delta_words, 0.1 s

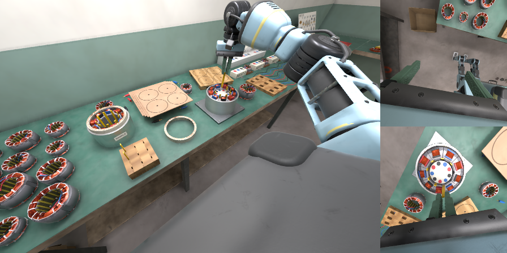R 169 276 609, 0 100 0, -100 0 8, 8. L -438 30 -212, 0 100 0, 81 0 59, 110. Base. Head -36 48. Camera 464, 0 74 67, 100 0 0

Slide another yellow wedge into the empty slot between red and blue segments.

R down 2 near 1 close 1 B500500500
